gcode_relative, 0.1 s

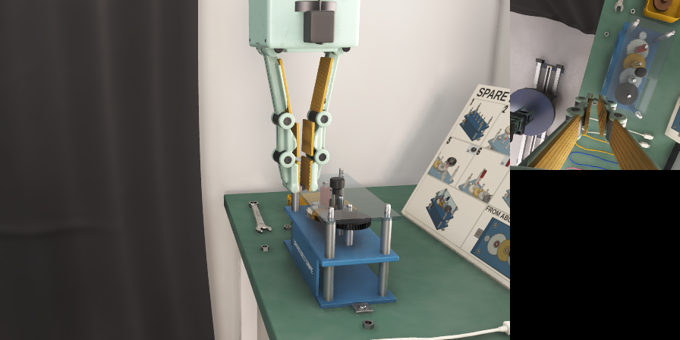R 524 -529 187, 0 0 -100, 13 -99 0, 12. Base. Camera -143 -348 370, 95 -17 -25, -18 -98 0

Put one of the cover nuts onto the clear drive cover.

G91 G1 X-1.5 Y-4.2 Z-0.1 A0.1 B0.0 C8.6 S0.0
